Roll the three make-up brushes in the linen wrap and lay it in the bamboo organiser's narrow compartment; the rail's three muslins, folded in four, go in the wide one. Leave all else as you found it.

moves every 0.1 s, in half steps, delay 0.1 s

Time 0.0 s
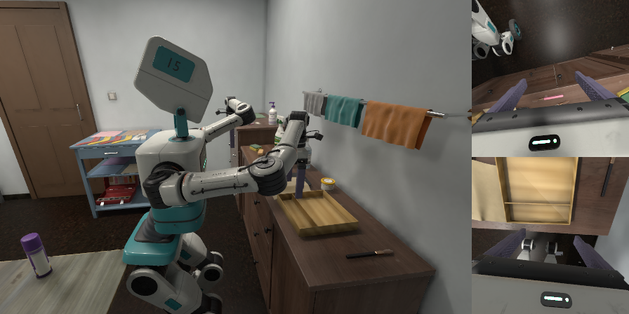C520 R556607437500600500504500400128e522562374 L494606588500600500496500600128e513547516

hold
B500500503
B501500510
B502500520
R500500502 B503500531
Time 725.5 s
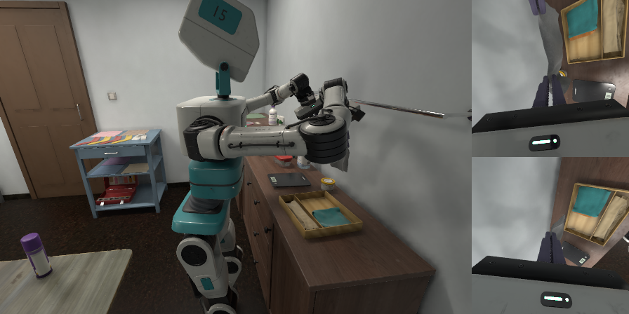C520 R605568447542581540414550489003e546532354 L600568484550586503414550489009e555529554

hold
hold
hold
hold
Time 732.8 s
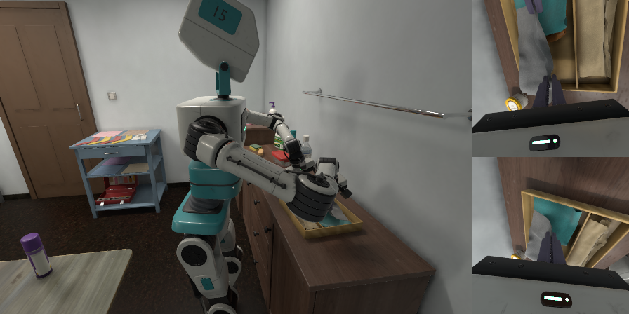C520 R594635441527588539408536482003e540565349 L587640477536593500409536481009e555564551

R476520495500500502500e495502493 L475522493
R480514496500500504500 L480516496
R488508497 L486510498
R494504499 L492504499
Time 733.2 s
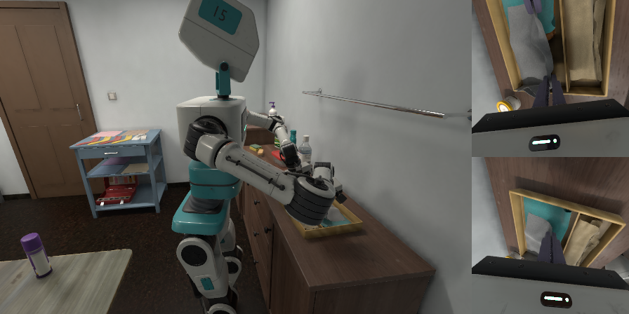C520 R590638440525589538408534482003e539565348 L582643476535594500408535481009e555567550

R498502500
hold
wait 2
R500500500500500500510 L502500500500500500510
R500498500
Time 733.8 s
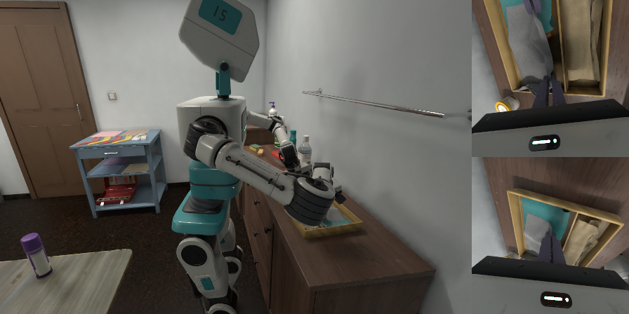C520 R589638440525589538408534481003e539565348 L582644476535594500408535481009e555567550

L500498500
hold
hold
hold
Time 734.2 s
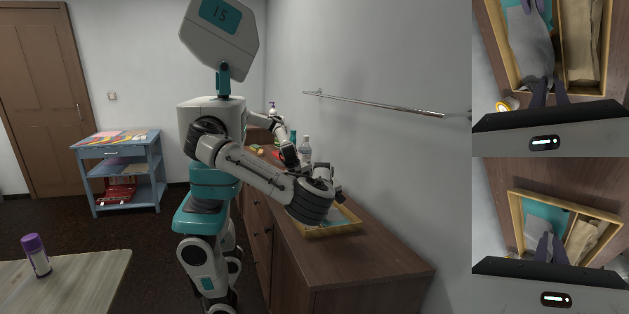C520 R589638440525589538408534481013e539565348 L582643476535594500408535481019e555567550

hold
R500496500 L500498500
R498494500 L498494500
R496492500 L496490500
R494488499 L494488499
R492486497 L492488499
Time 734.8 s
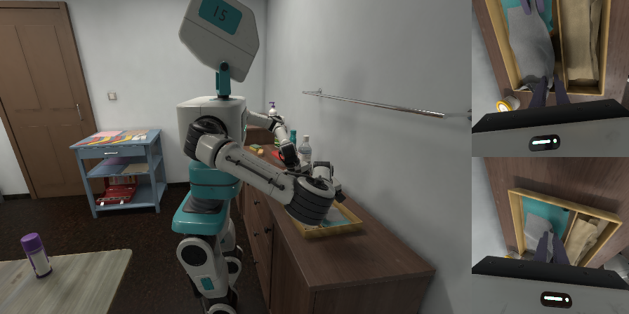C520 R589637440525589538408534481013e539564347 L581642476535594500408535481019e555566550

R490486497 L490486497
R490484499 L492484497
R490480499500500500503 L492480499500500502503e504486500
R490476499 L490476499e504486500
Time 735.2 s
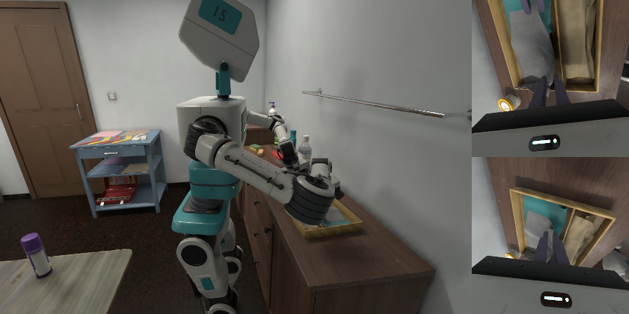C520 R587633439525589538408534482013e539563345 L579638476535594500408534481019e555564550

R492478497496498498504 L492474499498496502500e504484502
R492484497493492493500 L496474500494490503500e499488508
R494486497487488489503 L502470500487484505500
R494486497484486484500 L506468501485480506500
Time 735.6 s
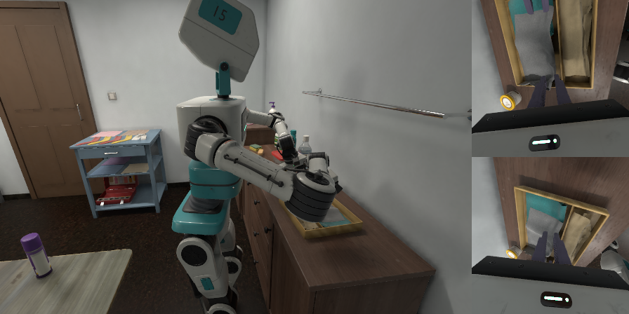C520 R585629439527589536410537477020e539560345 L578632475533594498409532475022e555562552

R496488502484482484500 L512472503485476508503
R498494502483480488500 L513482506485474510500
R498498502483478490504 L517488510487474511500
R500498504485476492500 L521490512489474511500
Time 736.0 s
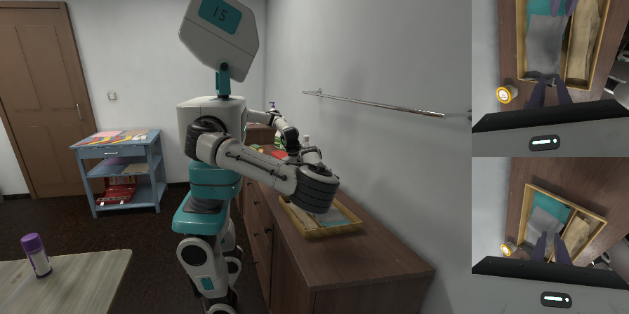C520 R584627439532590528419542459024e542557348 L581627476527596493413521455025e552560556

R500498504485476492500 L525490513489474511500
R500500504485476492500 L529492513489474511500
R499500508485474492503 L529494513489474511503
R499500508485476494500 L527496511489474511500
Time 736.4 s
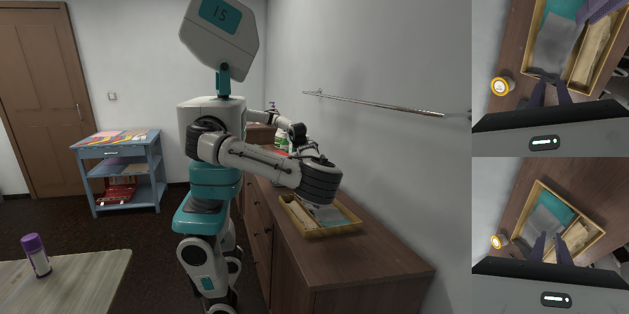C520 R584626440533591524431541440027e545554352 L586625479521597489423510437025e550559559

R499500506485476494500 L527500507491474511500
R499502508485474494500 L528502503497472512500
R499504510484474496500 L528502499499472512500
R501504512484476496500 L530502497499472512500
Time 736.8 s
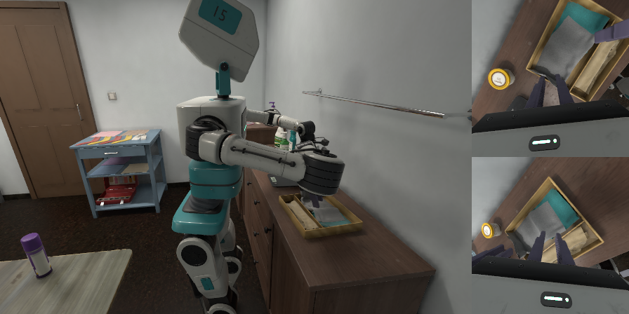C520 R584627442533592519447535423027e548551356 L593625481514598488438499422028e552560557

R500504514485476494503 L529506495499472512500
R500506514485474494500 L529508493501472510500
R500506514484474496500 L527508493501472510503
R500506516486476498500 L521506490499472512500
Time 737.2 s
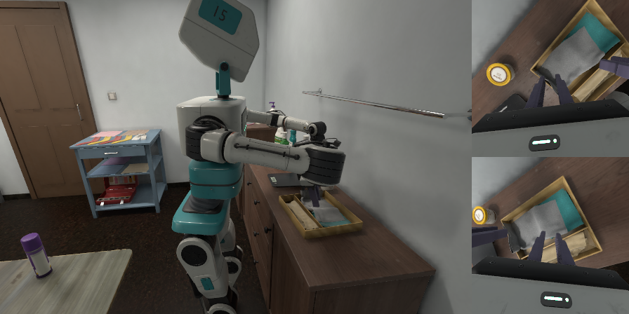C520 R584628445533593515464526410029e551549363 L599626479507599490457494410028e556561550

R500506518486474498500 L517508488499472510500
R502508520488474501500 L513510487503470506500
R503508525488474503500 L510510485506470505500
R503508527487472505500 L510510481506472505500
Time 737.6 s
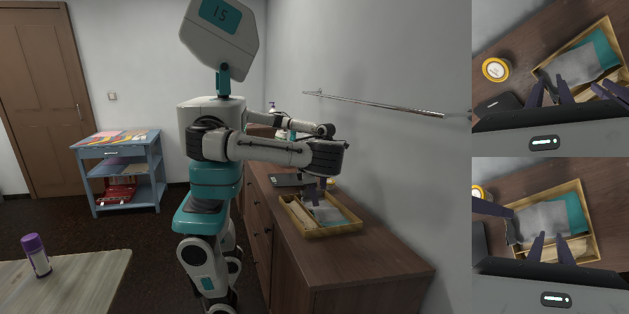C520 R584629449530595511483517403030e553548370 L603628477502600492479492403031e560562544

R505510529487472505503 L511512477506470505500
R506512533490474503500 L511514475506470505500
R506512535490474503504 L509514473506472505503
R506512535487474505500 L507516471506470505500
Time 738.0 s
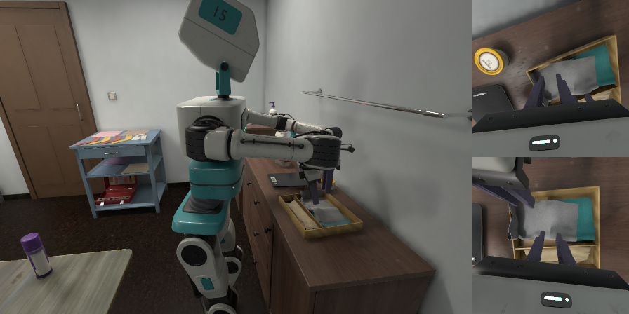C520 R585632456525596508504507400030e555548380 L605631472499600496502496400031e563563535

R505510531490476503500 L505514472506474505500
R503508525494482501500 L504510480504482502500
R502504514496490500500 L501506488502490500500
hold
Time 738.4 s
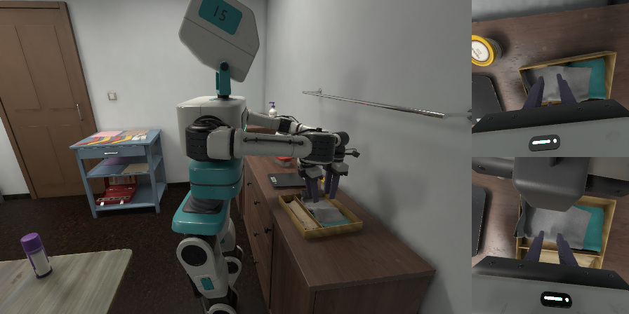C520 R586634462522597505520501402034e556548388 L606634466497600499519500402034e565564528

R500500500500500500500
hold
hold
hold
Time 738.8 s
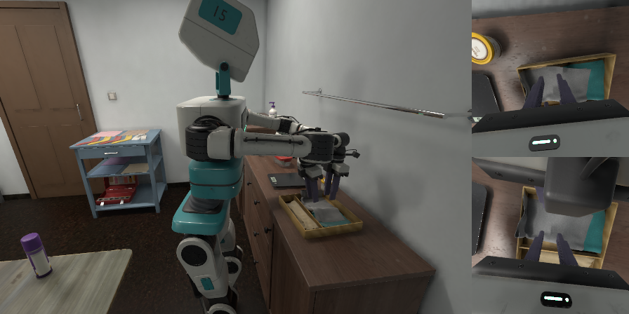C520 R586634462522597505520500402034e556548388 L606634466497600499520500402034e565564528

hold
R500506500 L500506498
R500514500 L500514498
R500520500500500502500 L500522496
R498524498 L500524496
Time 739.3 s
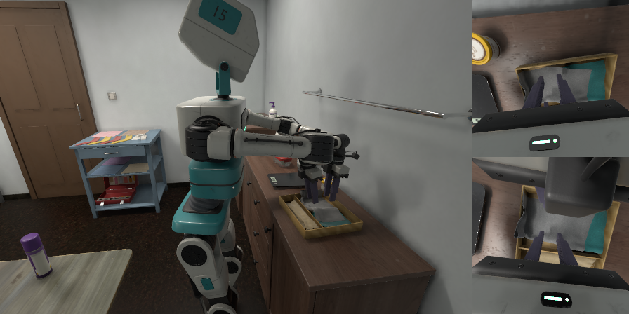C520 R586637462521598505520500402034e556550389 L606637466497600500520500402034e565566527

R498524498 L498526498
R498524500500500502500 L498526498
R498524500 L498526498
R500524500 L500524498
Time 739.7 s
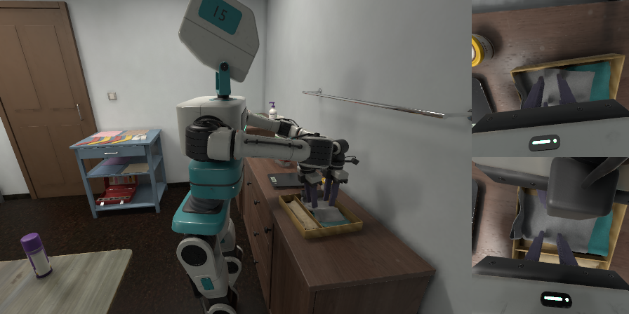C520 R586642462520598504520500402034e555553389 L606643465497600499520500402034e564568526

R500518500 L502518500
R500510500 L500512502
R500504500500500500497 L500506500
R500502500500500500496 L500502500
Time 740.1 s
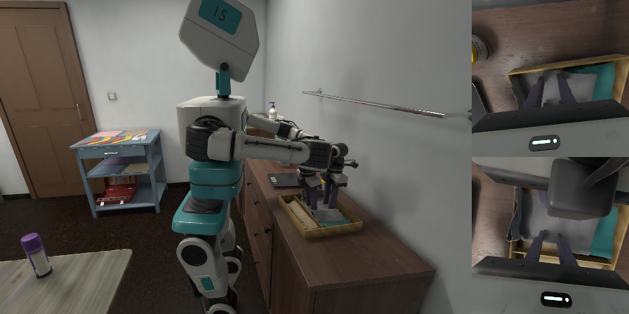C520 R586645462520598504520500402034e555554390 L606646465497600499520500402034e564569526

R500500500500500500508 L500500500500500500497
L500502500500500500496
R502500500 L500502500500500500508
hold
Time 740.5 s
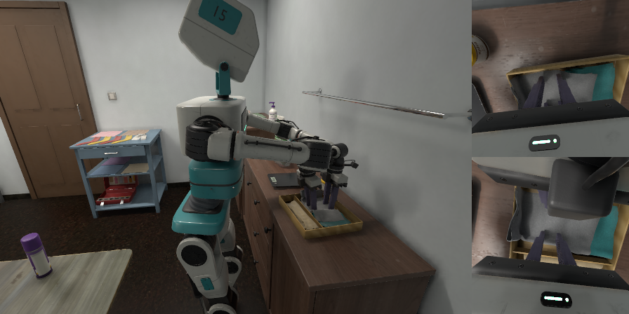C520 R586645462520598504520500402030e555554390 L606646465497600499520500402030e564570526

hold
hold
L500500500
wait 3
R500502500 L500502500
R500504500
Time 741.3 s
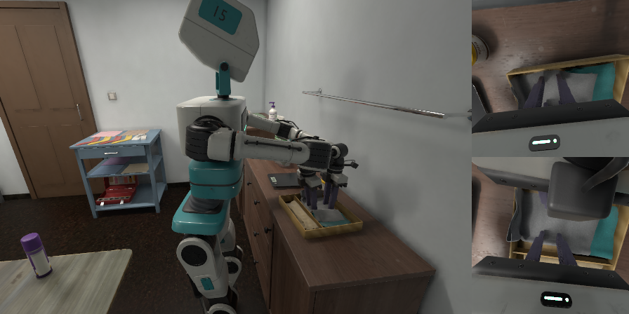C520 R586645462520598504520500402032e555555390 L606646465497600499520500402032e564570526

R500506500 L500504500
hold
R500504500
R502504498500500500490 L500504500500500500490
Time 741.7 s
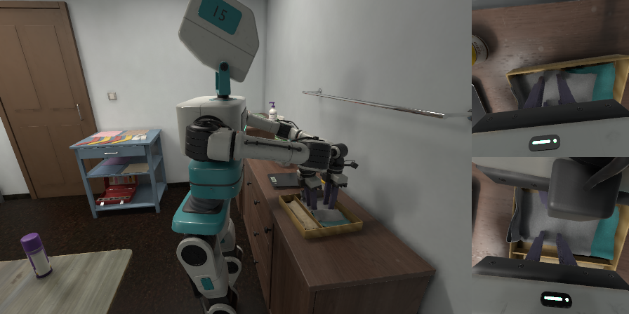C520 R586646462520598504520500402032e555555390 L606646465497600499520500402032e563570526

R502504498500500500490 L500504500500500500490
R500504500500500500490 L500504500500500500490
hold
R500504500500500500490
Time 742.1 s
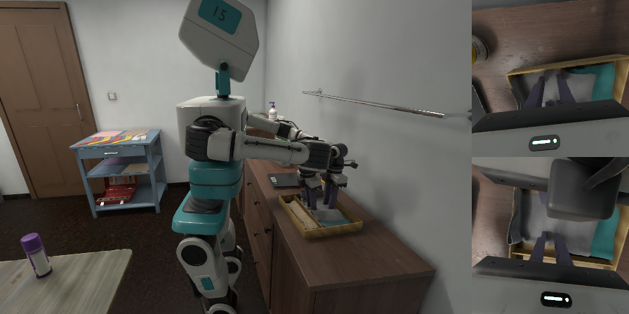C520 R586646462520598504520500402022e555555390 L606646465497600499520499402021e563570526

R500504500500500500490 L500502502502500502490
R500504500500500500494 L500504502502500502490
R500504500500500500494 L500504500500500500494
R500504500500500500494 L500504502500500500494
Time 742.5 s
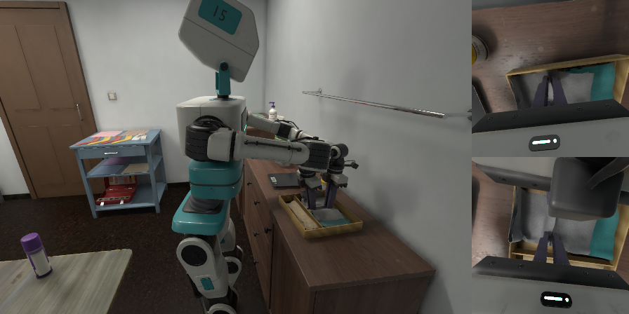C520 R586646462521598504520500402012e555555390 L606646465497600499519500402011e564570525

L500504502500500500494
hold
R500506500
hold
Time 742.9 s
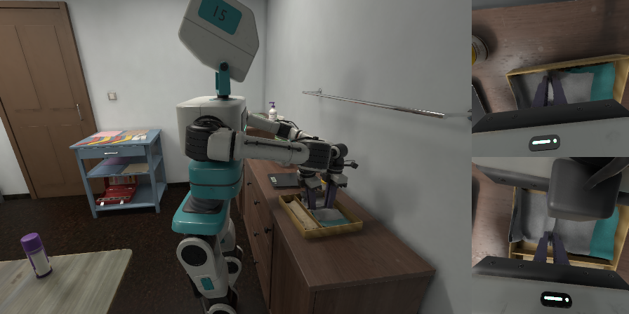C520 R586646462521598504520500402004e555555390 L606646465497600499519500402012e563570526

hold
R500504498
hold
hold
R500506500 L500504500500498500490
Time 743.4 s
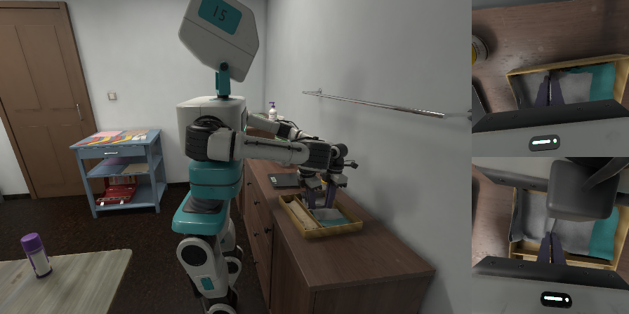C520 R586646462521598504520500402004e555555390 L606646465497600499519500402005e563570526

hold
hold
R498504500
hold
R500506500
hold
hold
hold
hold
R500504500
L500506500
hold
L500504500
R500506500
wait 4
R500504500
hold
hold
hold
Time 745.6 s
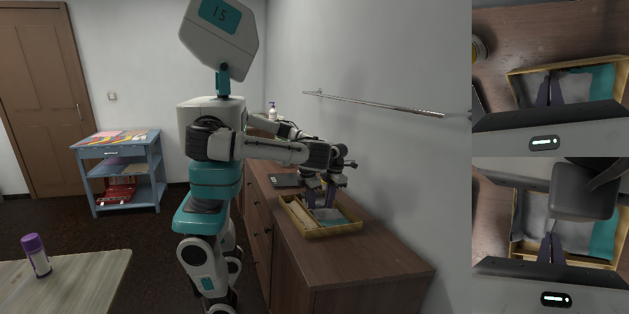C520 R586646462521598504520500402004e555555390 L606646465497600499520500402004e563570526

R500506500
hold
hold
L500506500
R498504500
hold
R500506500 L500504502
hold
hold
L500504500
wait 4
R498502498 L500502500
R498498498500500502500 L500498502502502502500
R500498500500500502495
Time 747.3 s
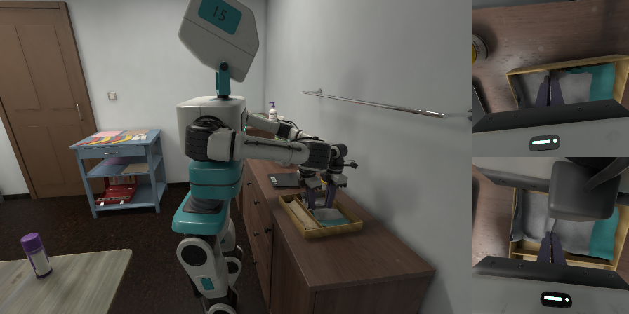C520 R586646462521598504520500402003e555555390 L606646465497600499520500402004e564570525

R500498500 L500496500
R500494500 L500494500
R500490500 L502490500
R500484500 L500484500
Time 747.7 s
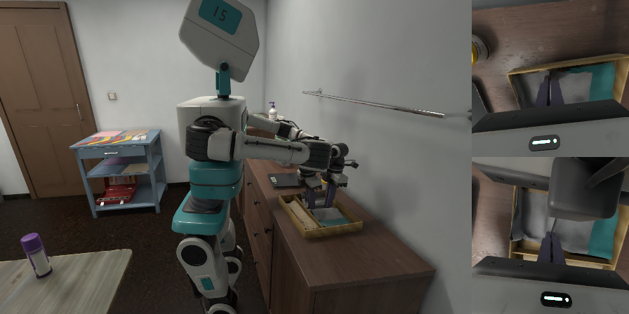C520 R586645462520598504520500402002e555554390 L606645465496600500519501402004e564569525

R500476498 L500476502
R500468498 L500468504
R500462500500500498500 L500462502500500498500
R498460500 L500460502
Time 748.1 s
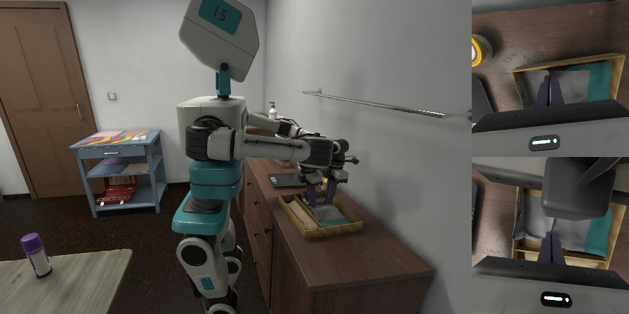C520 R586638462520598504520500402002e556550388 L606639466497600500519501402004e564566527

R498460500500500498500 L500460502500500498500
R500462502500500498500 L500460500500500496500
R500462504500500498500 L500462502
R500460504500500498500 L500462502502500498500
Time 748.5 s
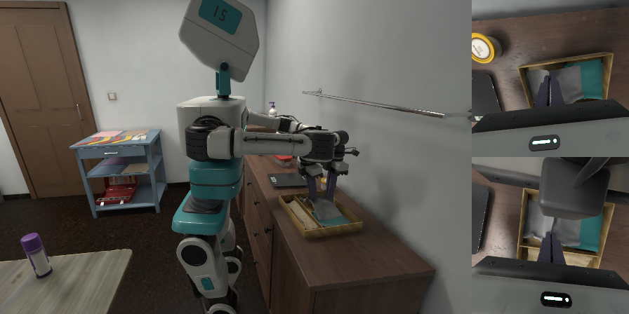C520 R586630462522597505520500402002e556545387 L605630466499600500519500402004e565562529

R500460504502500496500 L500460504504500498500
R498462504504500496500 L498460504504500496500
R497460506504500498500 L497462506504500496500
R495460509504500498500 L497462510504500498500
